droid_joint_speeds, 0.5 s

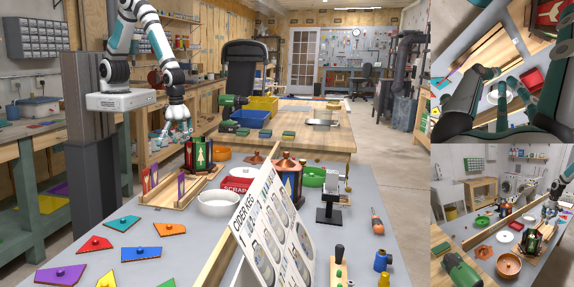R joints 27 25 120 5 31 -31, 476 -196 197, 6 1 -100, 100 2 6, 17, tips 0 -17 146, 112 -36 129, 10 13 147, -10 13 147, -113 -37 129. Torso joints 791. Base. Camera 1043 -1468 554, -30 92 -26, 95 31 1

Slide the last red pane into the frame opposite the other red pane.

[0.46, 0.19, -0.28, -0.06, 0.15, -0.39, 0.89, 0.000, 0.000, 0.000, 0.000, 0.000, 0.000, 0.000, 0.000, 0.000, 0.000, 0.000, 0.000, 0.000, 0.000, 0.000, 0.000, 0.000, 0.000, 0.000]
